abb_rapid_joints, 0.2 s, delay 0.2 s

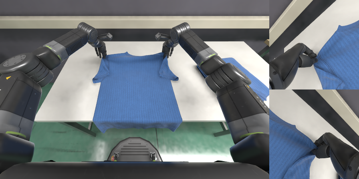R joints 77 22 -61 52 51 -71 26, 692 -209 74, -14 0 -99, 99 -1 -14, 0, tips 12 46 122, 23 51 126, 2 52 128, -12 47 122, -28 49 109. L joints 86 26 -83 52 68 -62 29, 692 219 74, -13 0 -99, -99 1 13, 0, tips 17 -47 124, 23 -56 127, 7 -52 127, -13 -47 122, -27 -49 110. Torso joints 256. Base. Head 0 52. Camera 105 0 532, 56 0 -83, 0 -100 0
T_ROB_R: MoveAbsJ [77.4,22.4,-61.0,52.4,51.4,-70.8,26.0], vmax, fine, tool0;
T_ROB_R: g_MoveTo 0.0;
T_ROB_R: Set_thumb [12.2,46.1,122.4];
T_ROB_R: Set_index [22.5,51.0,125.9];
T_ROB_R: Set_middle [2.1,52.4,127.8];
T_ROB_R: Set_ring [-12.4,46.7,122.0];
T_ROB_R: Set_little [-27.9,49.0,108.8];
T_ROB_L: MoveAbsJ [86.1,26.0,-82.7,52.3,68.0,-62.2,29.3], vmax, fine, tool0;
T_ROB_L: g_MoveTo 0.0;
T_ROB_L: Set_thumb [16.8,-46.7,124.1];
T_ROB_L: Set_index [23.2,-55.9,127.2];
T_ROB_L: Set_middle [7.4,-52.1,126.8];
T_ROB_L: Set_ring [-12.8,-47.0,122.0];
T_ROB_L: Set_little [-27.2,-49.1,109.6];
Set_torso [255.9];
Set_base [0.0,0.0,0.0];
Set_head [0.1,51.9];

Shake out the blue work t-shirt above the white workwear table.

T_ROB_R: MoveAbsJ [77.6,21.5,-61.0,50.3,51.5,-70.2,25.1], vmax, fine, tool0;
T_ROB_R: Set_thumb [21.2,82.4,99.3];
T_ROB_R: Set_index [17.6,24.8,111.8];
T_ROB_R: Set_middle [4.8,35.2,117.9];
T_ROB_R: Set_little [-27.8,48.9,108.7];
T_ROB_L: MoveAbsJ [85.9,25.0,-82.6,50.3,68.4,-62.0,28.1], vmax, fine, tool0;
T_ROB_L: g_MoveTo 0.5;
T_ROB_L: Set_thumb [21.4,-86.6,98.6];
T_ROB_L: Set_index [18.0,-27.1,113.4];
T_ROB_L: Set_middle [4.8,-38.0,118.8];
T_ROB_L: Set_little [-27.6,-49.6,109.6];
Set_base [18.2,0.0,0.0];
